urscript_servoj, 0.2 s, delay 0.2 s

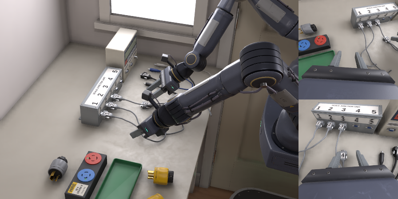R joints -5 62 12 97 31 -27 123, 616 -1 50, 69 28 -67, 37 -93 0, 50. L joints 35 33 20 110 44 0 89, 553 294 118, 64 -19 -74, -29 -96 0, 44. Torso joints 534. Camera 185 1308 1058, 25 -76 -60, -94 -33 3
servoj([-0.0915, 1.0847, 0.2056, 1.6909, 0.5354, -0.4643, 2.1543]) # right
rq_move(140) # right
servoj([0.6176, 0.5708, 0.3415, 1.9188, 0.7765, -0.0041, 1.5530]) # left
rq_move(153) # left
set_torso([0.534])

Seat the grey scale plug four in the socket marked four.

servoj([-0.1341, 1.1772, 0.2005, 1.6087, 0.5692, -0.4880, 2.1467]) # right
